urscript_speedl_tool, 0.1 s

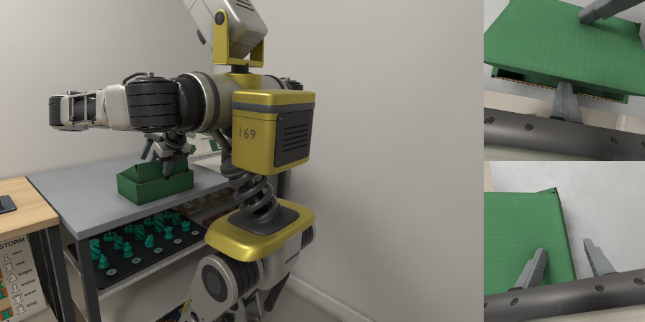R -353 306 1021, -35 87 -36, -73 0 69, 59. L -255 319 913, -34 89 32, 69 0 73, 0. Base. Camera 1217, 1 29 96, 100 -3 0

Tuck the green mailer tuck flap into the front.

speedl(in_tool([-0.007, -0.002, 0.015, 0.00, 0.00, 0.00]), a=5) # right
rq_move(115) # right
speedl(in_tool([-0.001, 0.000, -0.011, 0.00, 0.00, 0.00]), a=5) # left
rq_move(255) # left
set_base([0.000, 0.000, 0.00])
